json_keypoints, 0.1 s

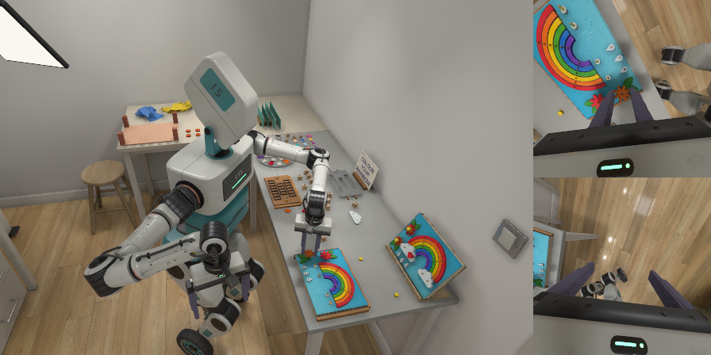R 330 -419 232, 0 0 -100, -64 -77 0, 128. L 444 12 68, 0 -1 -100, -96 -28 0, 36. Base. Camera 667 -861 1064, -34 73 -59, 90 44 2
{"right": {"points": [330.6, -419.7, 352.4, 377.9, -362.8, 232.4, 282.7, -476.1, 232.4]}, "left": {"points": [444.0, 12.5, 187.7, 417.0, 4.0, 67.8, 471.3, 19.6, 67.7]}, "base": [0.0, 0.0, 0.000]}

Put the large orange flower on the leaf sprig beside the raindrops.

{"left": {"points": [444.0, 12.7, 184.7, 421.8, 5.4, 64.8, 466.5, 18.2, 64.7]}, "base": [0.1, 0.0, 0.000]}
